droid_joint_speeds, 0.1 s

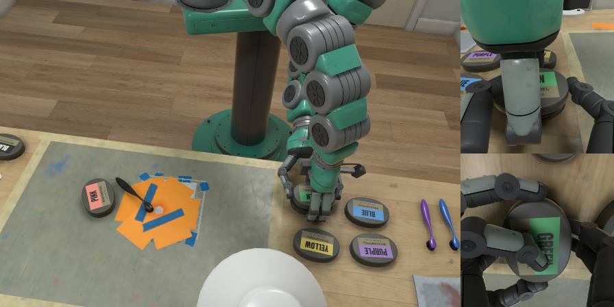R joints 19 24 -20 6 11 27 29, 777 -78 16, 0 0 -100, 98 -19 0, 61, tips 0 -38 145, 12 40 146, -12 40 146. L joints -44 19 26 28 -5 -23 56, 773 -85 43, 94 -18 -28, -22 -97 -10, 61, tips 0 44 145, 12 -8 140, -12 -60 145. Camera 1202 -380 747, -62 15 -77, 19 98 5

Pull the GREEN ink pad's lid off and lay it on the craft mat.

[0.00, -0.01, 0.00, 0.00, 0.01, 0.01, -0.01, 0.64, 0.000, -0.185, 0.070, 0.000, 0.153, 0.039, 0.000, 0.153, 0.039, 0.00, 0.00, 0.00, 0.00, 0.00, 0.00, 0.00, 0.63, 0.000, 0.000, 0.000, 0.000, 0.000, 0.000, 0.000, 0.000, 0.000]
